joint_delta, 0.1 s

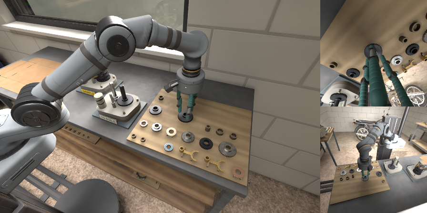R joints 49 -3 53 60 -23 80 -68, 497 -458 50, -1 0 -100, 0 -100 0, 44. Torso joints 721. Base. Camera 27 -577 557, 63 33 -70, 43 -90 -4

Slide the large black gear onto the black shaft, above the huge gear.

R499501506514510474509496 B500500500
